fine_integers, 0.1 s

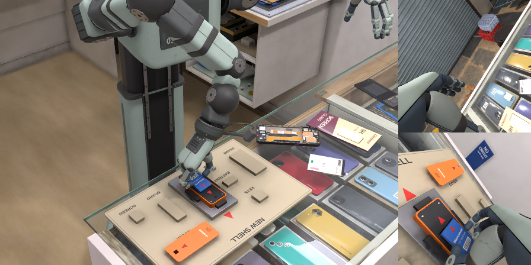R 464 -152 38, -3 8 -100, 22 -97 -8, 18, tips 14 18 91, 14 59 92, 5 38 54, -8 35 48. L 463 282 317, 0 0 -100, -100 0 0, 81, tips 13 10 103, 18 -89 104, 3 -89 105, -11 -90 102. Base. Camera 1192 -572 818, -69 40 -61, 50 87 0
46379,-15222,3796,-30433,-3341,398,1825,1402,1760,9104,1389,5923,9195,543,3768,5425,-827,3493,4825,46265,28173,31677,22196,-22199,1,8060,1261,1029,10332,1774,-8899,10427,336,-8948,10526,-1055,-9014,10208,0,0,0

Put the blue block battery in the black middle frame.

46397,-15294,3676,-30461,-3348,345,306,1385,2124,8971,1514,5449,9008,544,3777,5426,-825,3496,4817,46242,28174,31682,22192,-22196,-5,8060,1261,1029,10332,1774,-8899,10427,336,-8948,10526,-1055,-9014,10208,1,1,1
